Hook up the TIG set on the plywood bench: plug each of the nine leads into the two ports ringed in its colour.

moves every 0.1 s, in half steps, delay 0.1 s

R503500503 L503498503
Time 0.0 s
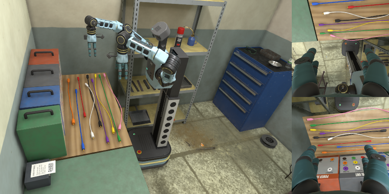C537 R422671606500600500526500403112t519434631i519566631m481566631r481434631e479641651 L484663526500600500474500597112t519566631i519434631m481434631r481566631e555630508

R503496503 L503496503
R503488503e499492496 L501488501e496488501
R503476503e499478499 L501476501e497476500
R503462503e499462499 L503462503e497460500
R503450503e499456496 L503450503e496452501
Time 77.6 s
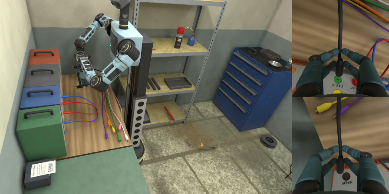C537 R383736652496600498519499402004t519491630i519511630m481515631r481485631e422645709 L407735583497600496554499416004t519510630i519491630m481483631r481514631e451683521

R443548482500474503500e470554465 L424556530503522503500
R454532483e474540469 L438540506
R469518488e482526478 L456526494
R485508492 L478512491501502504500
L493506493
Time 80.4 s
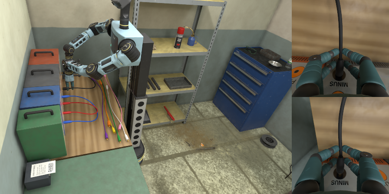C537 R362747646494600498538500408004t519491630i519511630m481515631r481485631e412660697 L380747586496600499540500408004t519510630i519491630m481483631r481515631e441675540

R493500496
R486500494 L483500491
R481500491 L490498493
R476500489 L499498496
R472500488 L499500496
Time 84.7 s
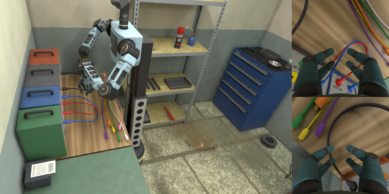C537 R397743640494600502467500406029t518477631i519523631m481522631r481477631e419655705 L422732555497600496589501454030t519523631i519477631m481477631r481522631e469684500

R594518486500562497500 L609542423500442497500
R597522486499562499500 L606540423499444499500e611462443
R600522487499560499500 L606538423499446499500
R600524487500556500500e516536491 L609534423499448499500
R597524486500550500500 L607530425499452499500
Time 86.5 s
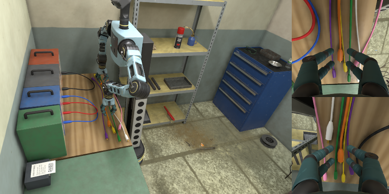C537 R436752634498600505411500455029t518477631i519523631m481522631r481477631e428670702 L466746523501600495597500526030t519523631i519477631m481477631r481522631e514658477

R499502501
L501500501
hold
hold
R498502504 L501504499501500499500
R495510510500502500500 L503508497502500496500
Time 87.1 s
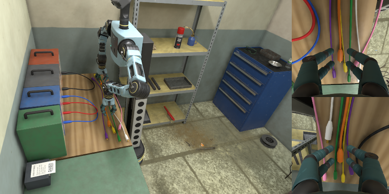C537 R435753634498600505411500455029t518477631i519523631m481522631r481477631e428670702 L466746523501600495597500526030t519523631i519477631m481477631r481522631e514658477

R489522518 L502518493502500493500
R488534522499502499500 L502526487503502489500
R488542517 L502538482505502485500
R490544507 L504546477505502482500
R483532497 L504552480505500485500
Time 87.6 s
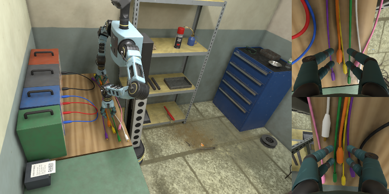C537 R433758638498600505410501456029t518477631i519523631m481522631r481477631e428669703 L467751521508600497597493525030t519523631i519477631m481477631r481522631e513660478

R475516488499500501500 L502554487503500489500
R471504486497500506500 L497546494
R476502489494500511500 L492534497
R494504497491500519500 L482518498
R514504506489500524500 L475508496
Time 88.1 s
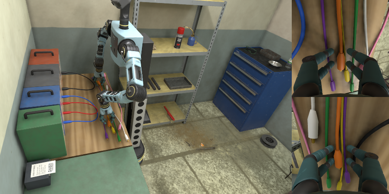C537 R428762636496600503410498456029t518477631i519523631m481522631r481477631e428671701 L466762518516599499596484525030t519523631i519477631m481477631r481522631e510667480

R529502511491500519500 L470502498500500503500
R535500511496500507500 L472502499498500507500
R530502502502500493500 L483504508497500514500i500498501
R522504491509500483500 L491506517495500521500m500499501
R512506483511500479500 L499506520495500521500
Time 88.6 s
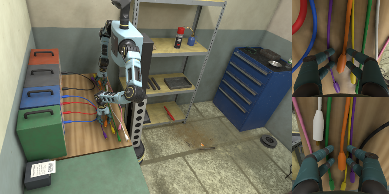C537 R433763637486599499411487456029t518477631i519523631m481522631r481477631e431671703 L461763517512599498596488525028t519523631i519479630m481478631r481523631e508670481

R506504483509500481500 L502504517497500517500i500497501
hold
R503504494 L503502506498500504500i500497501
Ri500501501 L501502501
Li500497501
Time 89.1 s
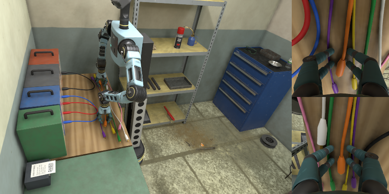C537 R434763635497600504410499456028t518477631i519522630m481522631r481477631e430674700 L460764520501600496597500525029t519523631i519478631m481477631r481523631e510669482

hold
Rm500501500 L503502500500504500500
Ri500502501 L508502500499520499500
Ri500502502 L514502503499536499500
L514502503499532499500
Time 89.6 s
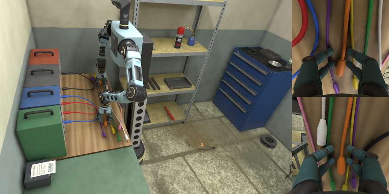C537 R434763634497600504410499456028t518477631i519522630m481522631r481477631e430674700 L460764520501600495598500519031t519523631i519475631m481477632r481523631e511669482

Rt500505500i500497501m500496500r500504500 L511504503499518499500t500496500i500505500m500506499r500495500
Ri500496500
Rt500505500i500496500m500496500r500504500 Lt500496500m500506499r500495500
Rt500505500i500495500m500496500r500504500 Lt500496500i500506499m500505500r500495500
Rt500505500m500496500r500504500 Lt500496500i500507499m500504500r500500501
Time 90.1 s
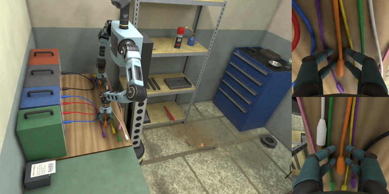C537 R434763634497600504410499456021t518483631i519520631m481519631r481481631e430674700 L461764521500600495600501508027t519518631i519475632m481482631r481518631e511669481

Rt500505500m500496500r500504500 Lt500496500m500499500r500501500
Rt500505500i500496500m500501500r500504500 Lt500496501
Ri500496500m500501500r500499500 Lt500496500i500505500r500500499
Ri500495500r500499500 Lt500496500i500505500
Ri500495500 L499504499i500504500
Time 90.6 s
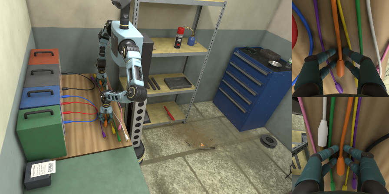C537 R435764634498600504410500456008t518490631i519514631m481518631r481483631e430675700 L462764521501600495600500508015t519513631i519482631m481481631r481519631e511669481

Rt500507497i500490496m500488496r500513496 Li500505500
Rt500518491i500475486m500472487r500529486
Rt500527483i500464474m500461475r500540474 Li500505500
Rt500522487i500469480m500467481r500533480 Li500505500
Rt500519490i500474485m500473486r500527485 Lt500494498i500508497m500509497r500491497
Lt500483491i500524487m500526488r500474488
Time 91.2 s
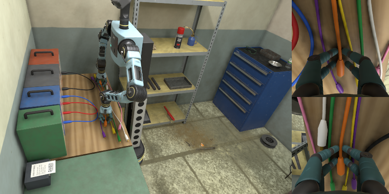C537 R434764634498600504410500456005t518490631i519512631m481515631r481487631e430675700 L462764521500600495600500508008t519511631i519487631m481481631r481519631e511669481

Rt500518491i500475486m500474487r500526486 Lt500474484i500536474m500538476r500462476
Lt500473482i500538471m500540473r500460473
R501498501t500519490i500473484m500472485r500528484 L503500500t500473483r500461474
R503492500t500521489i500471483m500470484r500530483 L501492501
R501482499t500518490i500474485m500473486r500527485 L501482501
R503464497t500514493i500481490m500480491r500520490 L501464504t500478487i500532479m500533480r500468481
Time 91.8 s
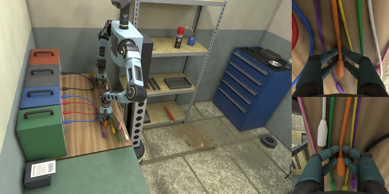C537 R434763634498600504410500456005t518490631i519512631m481515631r481486631e430674700 L462764521501600495600500508004t519509630i519489630m481485630r481515630e511669481

R504452496 L501452507t500483491i500525486m500525487r500475488
R504454496 L501454507t500488494i500518491m500519492r500482492
R503466497 L501466504
R501480499t500517492i500476488m500475488r500525488 L501480501t500486493i500521489m500521490r500479490
Rt500519490i500473484m500471485r500529484 Lt500483491i500525486m500526487r500475487
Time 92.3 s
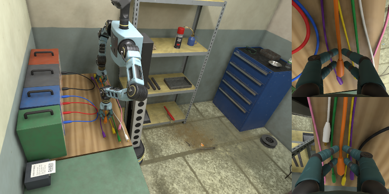C537 R435755634498600504410500456005t518490631i519512631m481515631r481486631e429672702 L462755522501600494600500508004t519509630i519489630m481484630r481516630e511665479

Rt500522487i500469480m500468481r500532480 Lt500480490i500529483m500530484r500471485
Rt500525486i500466477m500464478r500536477 Lt500478487i500532479m500533480r500467481
Rt501527483i500463473m500461474r500538473 Lt500476485i500535475m500536476r500464477
Rt501528482i500461471m500460472r500540471 L500498503500502500500t500473483i500538472m500539473r500461474
R497496500500494500500 L495492510500506500500
R490490498500488500500 L487484518501510501500
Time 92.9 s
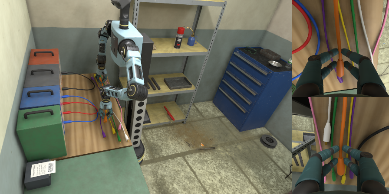C537 R435754633498600504410500456005t518491631i519512630m481515631r481487630e429671702 L461754522501600494600500507004t519509630i519489630m481485630r481515630e511664479

R479482495497474500500 L472468534501520501500
R466472493497462500500 L459454549500532503500
R455464490497450500500 L442440567501542504500e450542514
R445456488496444501500 L431436578501550504500e433552522
R441452487494440500500 L423436588501552504500e417560531
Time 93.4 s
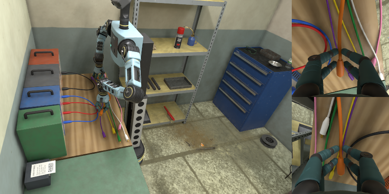C537 R428748631497600502425499434005t518491631i519512630m481515631r481487630e426668702 L453745532498600495599502485004t519509630i519489630m481485630r481515630e507669481

R438448486494440500500 L419442592503554503500
R437446488494438500500 L419448595503554503500
R435444486496438501500 L417454596503552506500
R435448486496438501500 L417456596503552506500
R434454485496438501500 L416458597503552506500
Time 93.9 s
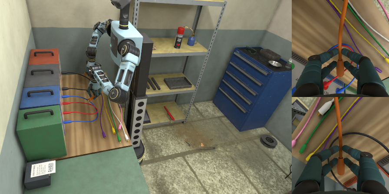C537 R413737628498600497464496407005t518491631i519512631m481515631r481487630e420661703 L434733553494600498584505447004t519509630i519489630m481485630r481515630e485682491

R431472485494438500500 L414464596503552506500
R430494483494438500500 L414472599503550506500
R428526482496442501500e475512476 L414482599503548506500
R428548482496444501500 L414492599504548504500
R433558481496454501500 L412504596504546504500
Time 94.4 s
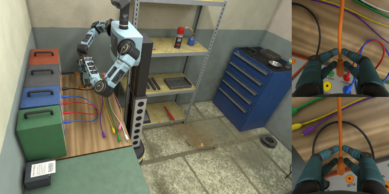C537 R397735625501600492510492401005t518491631i519512631m481515631r481487630e415659701 L414727575491600503557507418004t519509630i519489630m481485630r481515630e461685507

R438556481496464501500 L410512589504542504500
R444546481497478503500 L413520562503532506500
R450536481500486503500 L420524534503522506500
R462522486 L437522509503512503500
R475512488 L456516494
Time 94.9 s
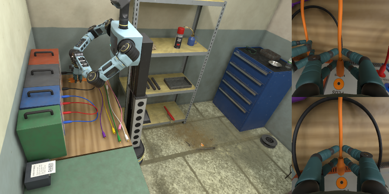C537 R383746621503600491532490406005t518491631i519512631m481515631r481487630e410665693 L394730590491599506532509406004t519509630i519489630m481485630r481515630e446680525

L478510491
R497502497
hold
hold
hold
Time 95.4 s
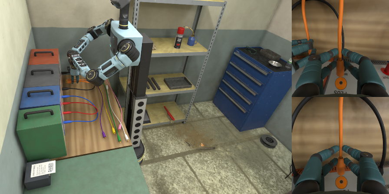C537 R381748620502600491532491406005t518491631i519512631m481515631r481487630e409667690 L390732590490599507531510406004t519509630i519489630m481485630r481515630e445679527

hold
hold
R503496497 L503498497
R504496496
hold
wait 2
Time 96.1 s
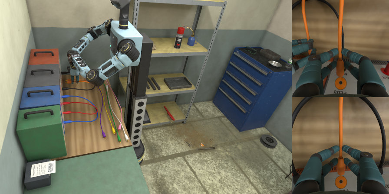C537 R381747620502600491532491406005t518491631i519512631m481515631r481487630e409667690 L390732589490599507532510406004t519509630i519489630m481485630r481515630e445679527

R494498497 L495498494
R485498492499500499500 L485498490
R474498489 L475498488
R469498488 L471498486
R472498491 L475498488500500503500
R479498492 L479498489
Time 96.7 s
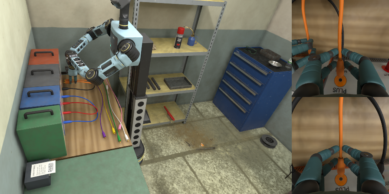C537 R377747618503599490532490406005t518491631i519512631m481515631r481487630e408668688 L386732588491599507531510406004t519509630i519489630m481485630r481515630e443677527

R486498494 L485498492
R489498494 L488498492
L488498492
R497498497 L483498491
L481498491
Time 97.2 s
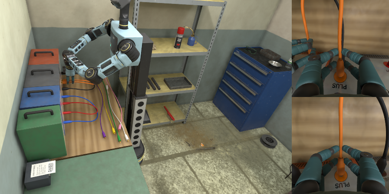C537 R373747617503599490532490406005t518491631i519512631m481515631r481487630e407669686 L382732586490599507531510406004t519509630i519489630m481485630r481515630e442676528

L478500491
L475498488
L472498488
R493500496 L474500486
R486500494 L482500489
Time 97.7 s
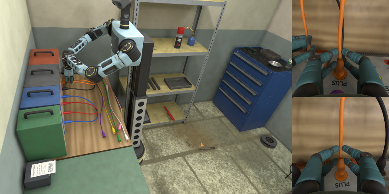C537 R373747617503599490532490406005t518491631i519512631m481515631r481487630e406669685 L379732585490599507531510406004t519509630i519489630m481485630r481515630e441675530

R481502491 L488500492
R474502489 L496500496
R471500486
R472500488 L496500496
R474496489
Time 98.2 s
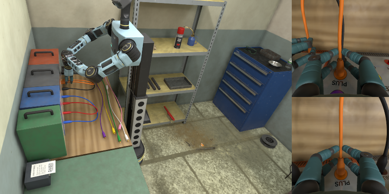C537 R371748616504599491532490406005t518491631i519512631m481515631r481487630e405670683 L379732585490599507531510406004t519509630i519489630m481485630r481515630e441675530

R482498492
R489498494 L496500496
R497500497 L497500497
R501500499 L500500497
R504500499 L501500499
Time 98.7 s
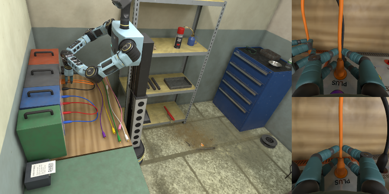C537 R370747616503599490532490406005t518491631i519512631m481515631r481487630e405670683 L379732585489599507531510406004t519509630i519489630m481485630r481515630e441675529

R504500499 L503500497
hold
hold
L496500496
L490500493
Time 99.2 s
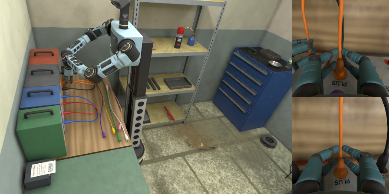C537 R370747616503599490532490406005t518491631i519512631m481515631r481487630e406669684 L380732585489599507531510406004t519509630i519489630m481485630r481515630e442675529

L486500491
L483500491
R499500499
R497500497i500462471r500539472 L486500491t500474483m500539474r500462474
Rt500519489i500471482m500469482r500530482 L492500494t500482489i500528482m500530483r500470483
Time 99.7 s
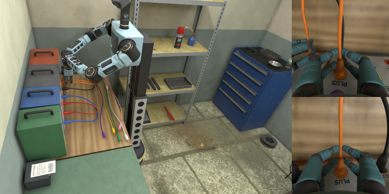C537 R370747616502599490532490406005t518491631i519512631m481515631r481487630e405669683 L379732585490599507531510405004t519509630i519489630m481485630r481515630e441675530

Rt500502497i500492495m500490495r500509495 L497500497t500499498i500507496m500510496r500490496
R499500499t500488500i500509500m500506500r500493500 L500500497t500512501i500491501m500495501r500505501
R501500499t500486501i500512501m500508501r500490501 L502498496t500514502i500487502m500493501r500507501
R503494500t501487502i500513502m500508501r500490501 L503488497t500514502i500486502m500492501r500507501
R506486500t500495501i500507501r500494501 L509472497500498500500t500506501i500493501
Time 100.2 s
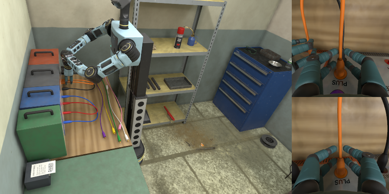C537 R370747616503599490532490406019t518482630i519517630m481519631r481482631e405669684 L379732585489599507531510406018t519518631i519484630m481481631r481519631e441675529

R507470502i500502500m500502500r500498500 L523448487500494500500t500501500i500498500m500498500r500502500
R508458503t500501500r500501500 L541434470501486499500e507494452
R518448511500508500500m500499500r500501500 L566452442500474497500t500499500m500501500r500499500
R530448521501520499500 L586482417500464494500t500499500
R548464534503534500500 L598506400500456494500
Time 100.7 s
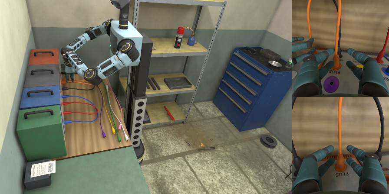C537 R371741617503599490531490405029t518477631i519523631m481523631r481477631e406667687 L385722581489599507539511408030t519523631i519477631m481477631r481523631e443675521

R561480545504544499500 L603514393500450494500
R565494549504552499500 L604518392500446494500
R562500549503554497500 L602520392499442493500
R558502545503554497500 L597522390499436493500
R554504540504554496500 L596524389500434492500
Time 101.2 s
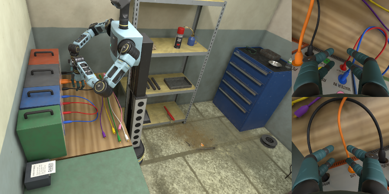C537 R383736626500600492498492400029t519477631i519523631m481523631r481477631e412660698 L406724557490599504571510430030t519523631i519477631m481477631r481523631e464681500

R552504539506554497500 L596524389500432492500
R552502539506554497500 L596526389500432492500
R555502539504554499500 L597526390499432493500
R557502540504554499500 L597524390499432493500
R559504543503554497500 L596524392499436493500
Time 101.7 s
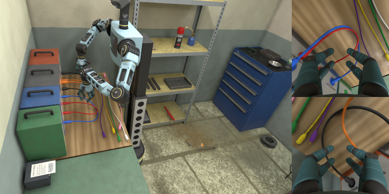C537 R394737635499600496457495410029t519477631i519523631m481523631r481477631e418654705 L427730533494600500596506474030t519523631i519477631m481477631r481523631e490677485

R561504545503552497500 L595524390500438494500
R561506545503550497500 L593524392500442494500
R559506543504546499500 L593524394499446496500
R552506539504540499500 L588522401499454496500
R543506531503530497500 L580520412499462496500
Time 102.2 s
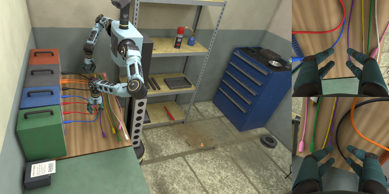C537 R407738645498600499425498434029t519477631i519523631m481523631r481477631e424645710 L448736508498600499598502522030t519523631i519477631m481477631r481523631e512654475

R532504522501522499500 L560516433500472497500
R522502515501514499500 L540510455500482497500
R511500509 L522504477
L509502492500496500500
hold
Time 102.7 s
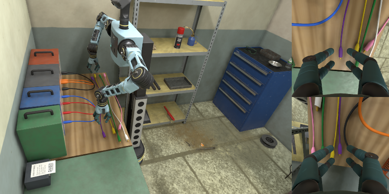C537 R414739650499600501415500447029t519477631i519523631m481523631r481477631e425641712 L460739494501600499591500541030t519523631i519477631m481477631r481523631e516636473

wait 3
R501500501
L501498504
R501502504
hold
hold
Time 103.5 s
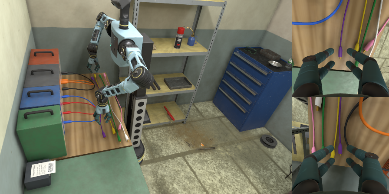C537 R414739650499600501415500447029t519477631i519523631m481523631r481477631e425641712 L460739494500600499591500542030t519523631i519477631m481477631r481523631e516636473

hold
R500506503t500501500m500499500r500501500 L503506500
R497514506t500506498i500492498m500491497r500509497 L503512500
R491530511t500502500i500498500m500498500r500502500 L503524500
R485546516t500507498i500490497m500490497r500510497 L503536500
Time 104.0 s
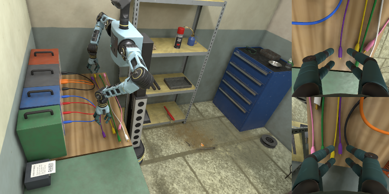C537 R413741651499600501415500447023t519480630i519520630m481519630r481481630e425641712 L460741494500600499591500542030t519523631i519477631m481477631r481523631e516637473

R479566525t500499501i500501501m500502501r500498501 L501550499500502500500
R476578530i500502501m500503501 L501562499
R481580526 L501568499
R489574518 L503568500
R503558503 L503558500
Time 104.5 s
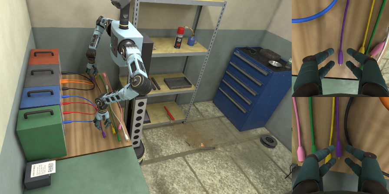C537 R409757656500600501415500447023t519480631i519519631m481519631r481481631e425649710 L460753494501600499591500541030t519523631i519477631m481477631r481522631e516648475

R512542492 L503546500
R522524477 L503534500e493522504
R527510470e495524488 L503528500e493518504
R525502468 L501520501
R519500477 L503514500
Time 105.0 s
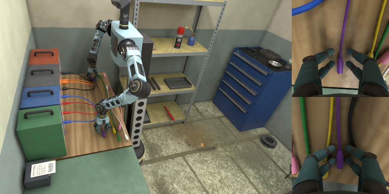C537 R412764653499600501415500447023t518480631i519520631m481520631r481480631e425657707 L461763494501600499591500541030t519523631i519477631m481477631r481522631e515656476

R512500486i500501500 L501508501
Rt500499500
hold
hold
hold
